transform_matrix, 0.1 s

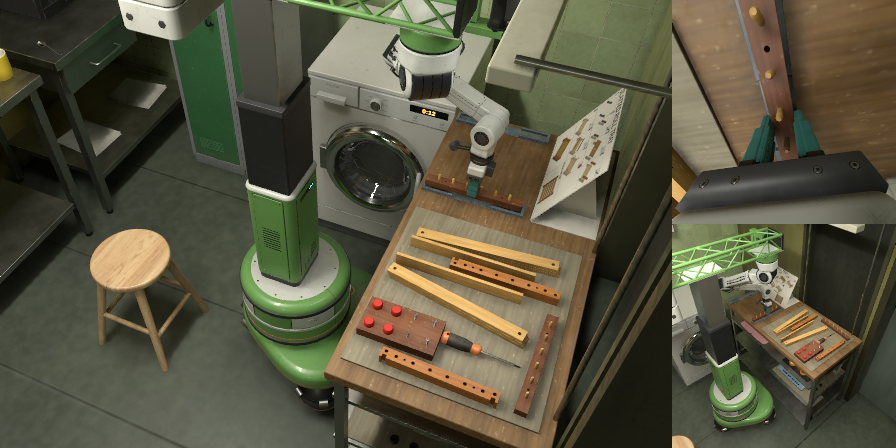R 463 204 900, -2 0 -100, -1 100 0, 29. Base. Camera 673 -1287 2311, -28 62 -73, 91 40 -1
matrix: -1.000 -0.009 -0.022 0.463 -0.009 1.000 -0.001 0.204 0.022 -0.001 -1.000 0.900; gripper: 0.029
base: 0.000 0.000 0.000

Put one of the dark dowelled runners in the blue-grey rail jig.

matrix: -0.999 -0.002 -0.037 0.463 -0.002 1.000 -0.001 0.201 0.037 -0.001 -0.999 0.899; gripper: 0.000
